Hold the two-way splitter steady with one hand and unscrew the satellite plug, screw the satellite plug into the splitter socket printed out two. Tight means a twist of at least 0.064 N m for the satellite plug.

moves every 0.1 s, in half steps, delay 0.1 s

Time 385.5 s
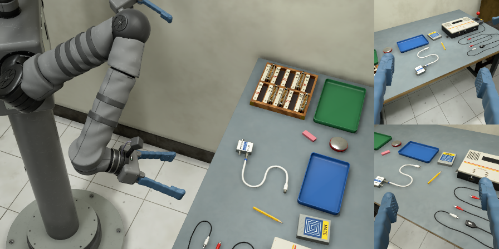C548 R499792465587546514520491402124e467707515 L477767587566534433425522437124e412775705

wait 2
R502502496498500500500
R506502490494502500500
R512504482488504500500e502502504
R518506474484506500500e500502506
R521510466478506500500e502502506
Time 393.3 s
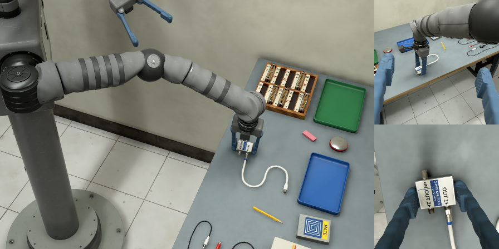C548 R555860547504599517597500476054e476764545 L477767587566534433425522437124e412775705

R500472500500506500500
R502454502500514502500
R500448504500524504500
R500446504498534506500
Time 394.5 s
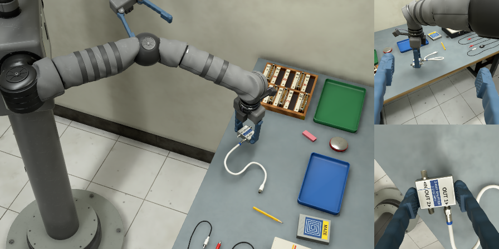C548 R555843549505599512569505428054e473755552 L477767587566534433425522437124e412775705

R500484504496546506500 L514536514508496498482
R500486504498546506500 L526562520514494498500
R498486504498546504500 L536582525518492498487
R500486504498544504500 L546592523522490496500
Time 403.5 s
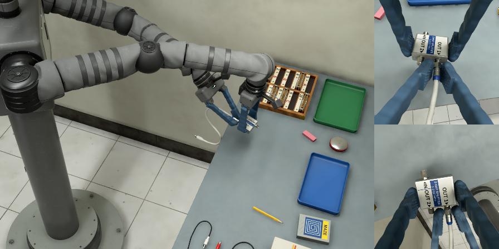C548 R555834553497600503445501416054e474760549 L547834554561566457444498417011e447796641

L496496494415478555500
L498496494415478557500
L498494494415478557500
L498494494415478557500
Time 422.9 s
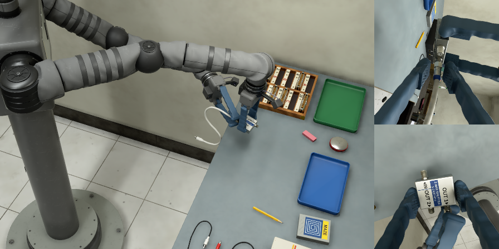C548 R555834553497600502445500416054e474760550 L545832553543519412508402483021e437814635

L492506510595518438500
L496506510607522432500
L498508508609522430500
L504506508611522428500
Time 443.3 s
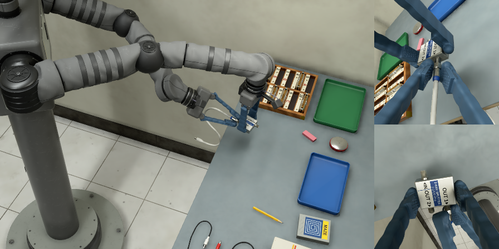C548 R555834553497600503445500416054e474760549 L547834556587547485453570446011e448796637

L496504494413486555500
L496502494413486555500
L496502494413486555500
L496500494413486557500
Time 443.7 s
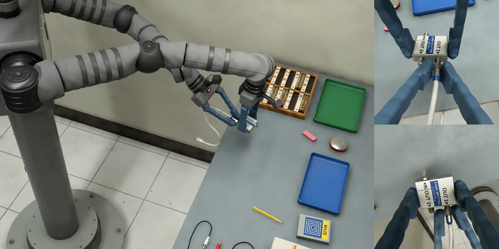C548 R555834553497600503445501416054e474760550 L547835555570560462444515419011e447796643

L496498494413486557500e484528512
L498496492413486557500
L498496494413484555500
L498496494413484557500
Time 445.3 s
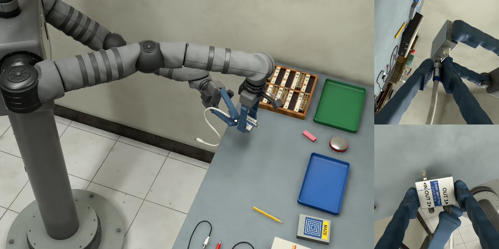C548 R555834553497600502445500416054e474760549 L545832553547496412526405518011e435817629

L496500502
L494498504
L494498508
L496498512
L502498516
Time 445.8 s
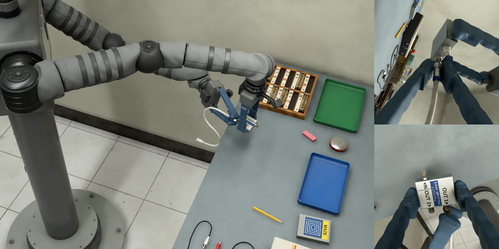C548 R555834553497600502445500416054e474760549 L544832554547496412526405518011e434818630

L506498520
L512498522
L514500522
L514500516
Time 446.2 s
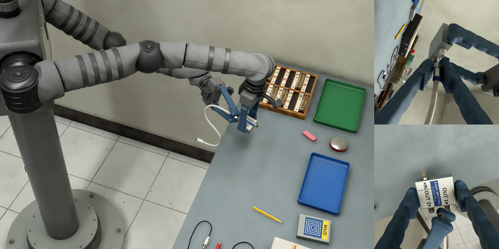C548 R555834553497600502445500416054e474760549 L546832557547496412526405518011e435817632

L512502510
L510500504
L508500500
hold
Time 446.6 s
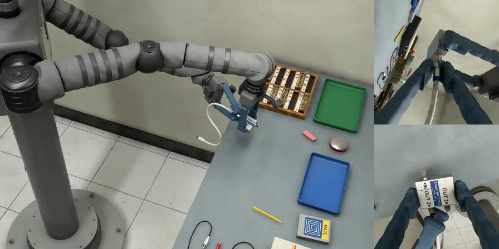C548 R555834553497600502445500416054e474760549 L548832559547496412526405518011e437815631

hold
hold
hold
hold
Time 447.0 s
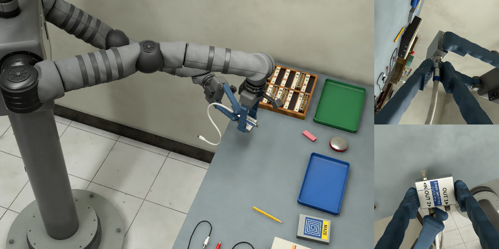C548 R555834553497600502445500416054e474760549 L548832559547496412526405518011e438814630

hold
hold
hold
L502500500
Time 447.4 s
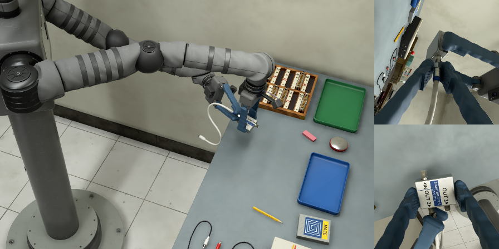C548 R555834553497600502445500416054e474760549 L548832559547496412526405518011e438814630

hold
L504500498
L504500496
L506502496
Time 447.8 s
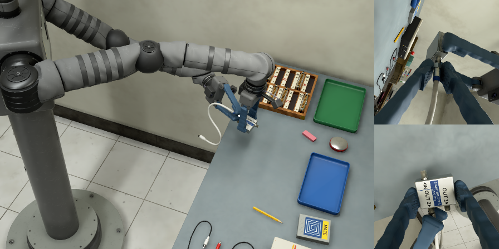C548 R555834553497600502445500416054e474760549 L549832559547496412526405518011e438813630

L508502496
L506502496
hold
hold
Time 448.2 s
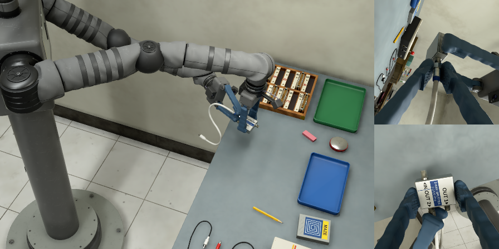C548 R555834553497600502445500417054e474760549 L549832558547496412526405518011e440811628

hold
L502502500514502492500
L500502500532504481500
L500504500555508465500
L500506502571510453500
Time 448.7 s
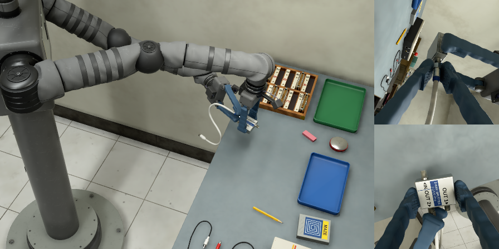C548 R555834553497600502445500417054e474760549 L549832558546500411522403511011e440811629

L500508502583512445500
L502508502587512443500
L502508504587514441500
L502508504587514441500
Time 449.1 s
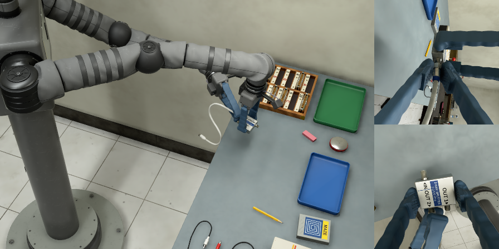C548 R555834553497600502445500417054e474760549 L549833558544528415493406466011e441809638

L504506506587516441500
L504506506589514443500
L504504508589514443500
L504504508587514443500
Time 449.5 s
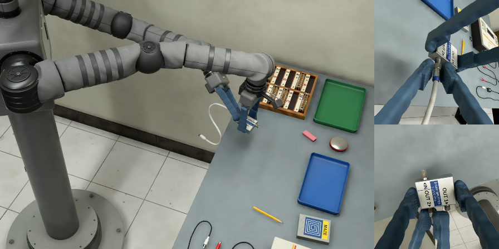C548 R555834552497600502445500416054e474760549 L550834559552552432461444427011e443803645

L504502508587516443500
L506502508587516443500
L506500506589516443500
L506498506589514443500
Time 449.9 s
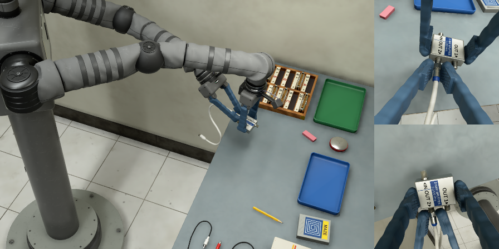C548 R555834553496600502445499416054e474760549 L550835560567560457445502417011e446798645

L504496506589514443500
L504496508589514443500
L504494506589514443500
L502494506589514443500
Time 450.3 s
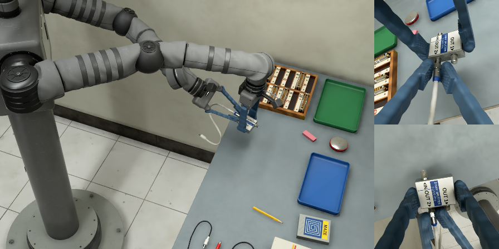C548 R555834553497600502445499416054e474760549 L551834561585550481451561438011e446798641

L502492504589514445500
L500492504585512447500
L500492502569510457500
L500494500552508469500
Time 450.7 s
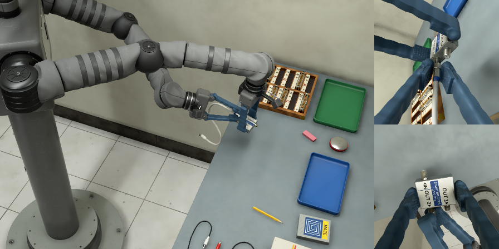C548 R555834553497600502445500416054e474760550 L551833562597524494476596484011e447799636

L500496500530504484500
hold
hold
hold
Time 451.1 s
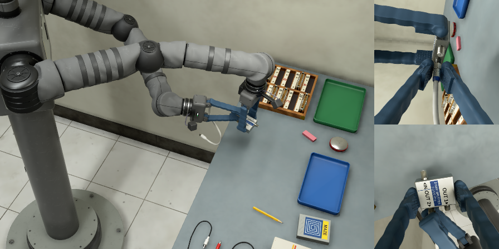C548 R555833553496600503445500416054e474760549 L551832562599510495490599508011e447799634

L498500500500500500510
hold
hold
hold
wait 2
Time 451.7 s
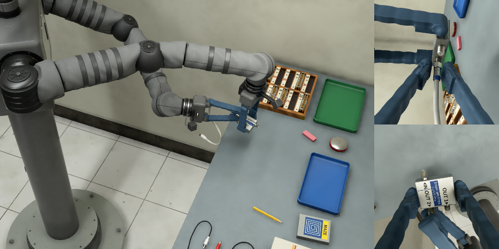C548 R555834553496600502445500416054e474760549 L551832562599510495490599508021e447799634

L500502500496500502500
L500504502480498510500
L498506502458496523500
L494506504431492541500
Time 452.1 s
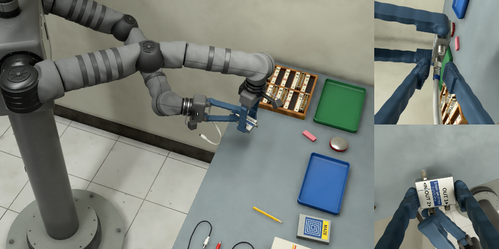C548 R555834553497600502445500416054e474760550 L551833562599513495487599502021e447799634

L490508504409488557500
L490508502395486568500
L492508498391486572500
L494504494389486572500
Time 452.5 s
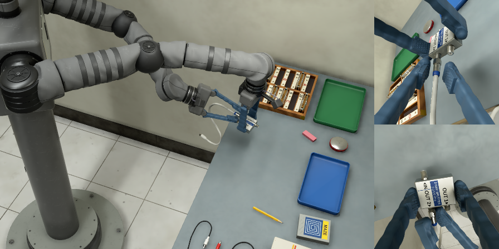C548 R555834553497600502445500416054e474760550 L550834563592537489462583458021e446799640

L494502490389486572500
L494500490389486572500e493500536
L494500490389488572500e490506530
L494498492389488572500e486516522
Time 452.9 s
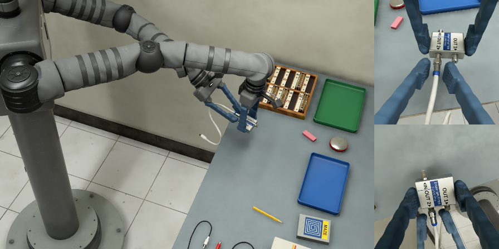C548 R555834553497600502445500416054e474760550 L549835561570559460445509417021e445798647

L496494492389486570500e484528506
L496494492389486572500e480544486
L500494494389486572500
L504492490387486572500
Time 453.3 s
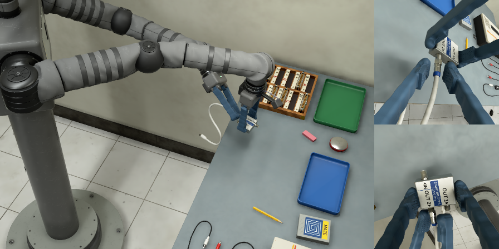C548 R555834553497600502445500416054e474760550 L548834560551548428465436432021e443802649

L508492488391486568500
L506492490409488555500
L502494494433490541486
L500496498462494523500
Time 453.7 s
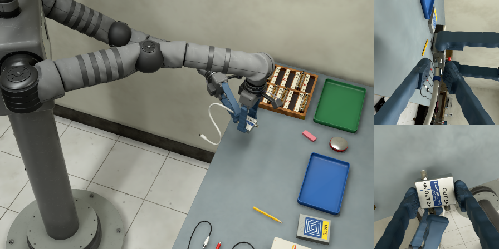C548 R555834553497600502445500416054e474760550 L549833558544517412501402482021e440810637

hold
hold
hold
hold
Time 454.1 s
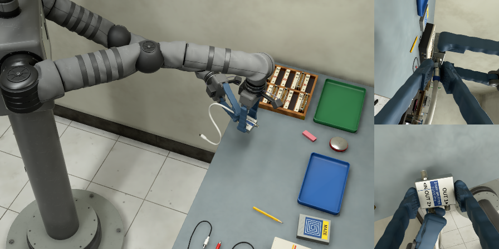C548 R555834553497600502445500416054e474760550 L549833558545509411508401493011e439811633

L500500500502500498500
L500502500514502492500
L500504500532504479504
L500506500555508465500
L500506502573510453500e511474552
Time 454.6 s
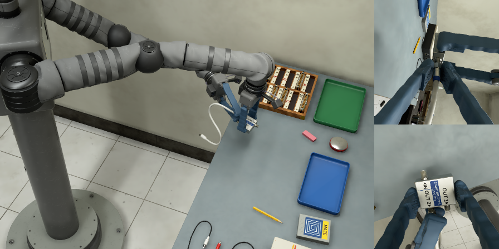C548 R555834553497600502445500416054e474760549 L549833558544514412503401486010e440811635

L500506504583512447500e515464558
L500508504585512443500e517456556
L502508506585512443500e519452544
L502506506587512443500e521452534
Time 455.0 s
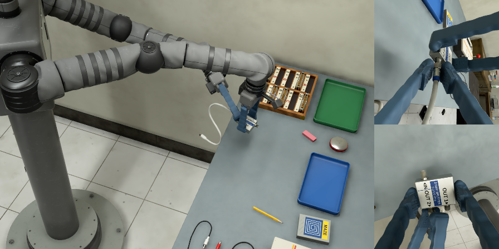C548 R555834553496600502445500416054e474760549 L549834559548540422474421444010e442805644

L502504506587514443500
L504504506587514443500
L504502506587514443500
L504502508587512443500
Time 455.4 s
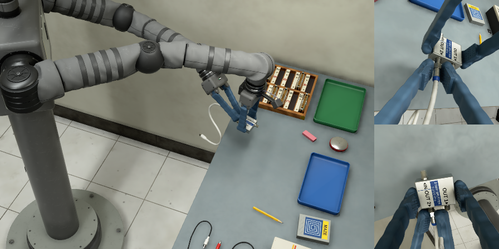C548 R555834553496600502445499416054e474760549 L550835560560557444450472418011e445797648

L504500508587512443500
L506498506587512445500
L506496506589512445500
L506496506589512445500
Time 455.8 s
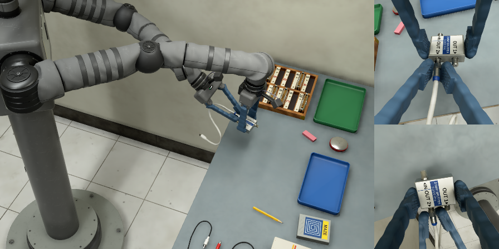C548 R555834553497600501446499416054e474760550 L550835561577555470446534423011e447796645

L504494506589512443500
L504494506589512445500
L504494504589510445500
L504492502587510447500
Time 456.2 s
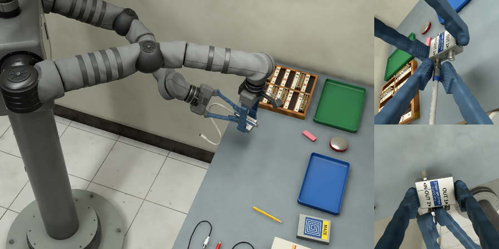C548 R555834553497600502445500416054e474760550 L551834562593536489463583458011e447797639

L502494502571508455500
L502494502551506467500
L500496502530504484500
hold
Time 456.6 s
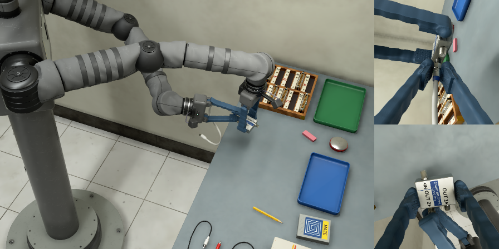C548 R555834553497600502445500416054e474760550 L551833562599511494489599501011e447798634

hold
hold
L500500500500500500510
hold
hold
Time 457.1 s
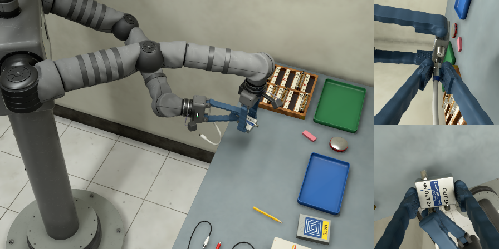C548 R555833553496600502445500416054e474760549 L551833562599509494492599507011e447798633

hold
L500500500
hold
L500502500496498502500
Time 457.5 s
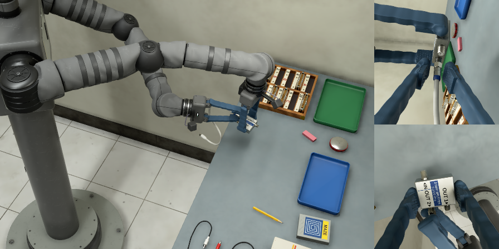C548 R555834553497600502445500416054e474760550 L551833562599509494492599507021e447798633

L498504500480498510500
L496506500460496523500
L492506504431492543500
L490508504409490559500
